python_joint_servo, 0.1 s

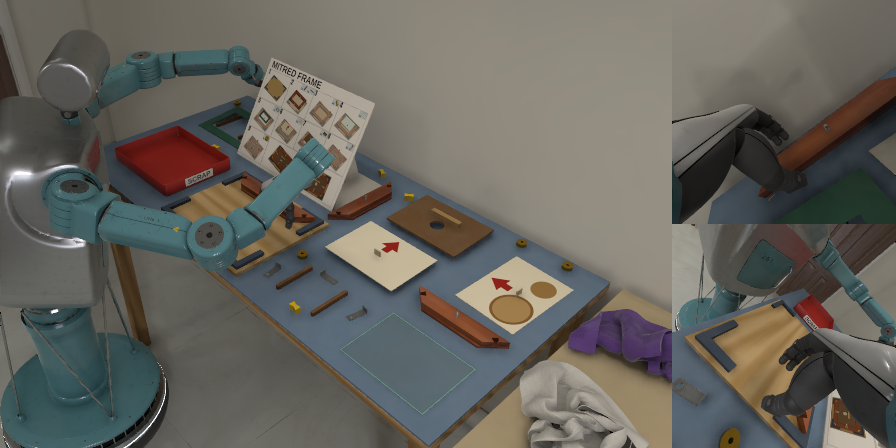R joints 95 38 -53 71 110 -111 -79, 562 -239 84, 0 1 -100, -49 87 1, 54, tips 15 12 124, 21 81 126, 4 81 125. L joints 110 46 -90 61 66 -58 47, 757 409 42, 8 -6 -99, -92 -40 -5, 57, tips 15 -11 125, 21 -83 126, 4 -83 125. Torso joints 124. Base. Camera 235 -1469 973, 29 76 -58, 93 -36 0
right.servo_j([1.662, 0.670, -0.922, 1.242, 1.918, -1.933, -1.376])
right.gripper.move(0.054)
right.move_thumb(0.015, 0.012, 0.124)
right.move_index(0.021, 0.081, 0.126)
right.move_middle(0.004, 0.081, 0.125)
left.servo_j([1.915, 0.801, -1.575, 1.062, 1.160, -1.007, 0.817])
left.gripper.move(0.057)
left.move_thumb(0.015, -0.011, 0.125)
left.move_index(0.021, -0.083, 0.126)
left.move_middle(0.004, -0.083, 0.125)
torso.move(0.124)
base.move(0.000, 0.000, 0.000)

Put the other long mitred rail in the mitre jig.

right.servo_j([1.662, 0.669, -0.923, 1.239, 1.917, -1.934, -1.378])
right.move_thumb(0.015, 0.011, 0.124)
left.servo_j([1.902, 0.757, -1.575, 1.028, 1.147, -1.001, 0.835])
left.move_thumb(0.015, -0.010, 0.125)
